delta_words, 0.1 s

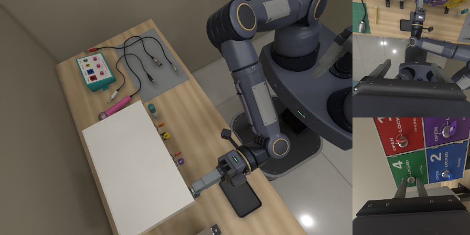R -9 544 45, -88 0 -48, 5 99 -10, 26. L 229 294 147, 0 100 0, -48 0 88, 110. Camera 1563, -11 91 40, 99 11 0

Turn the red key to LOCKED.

R right 1 down 1 away 1 L right 0 tipaway 0
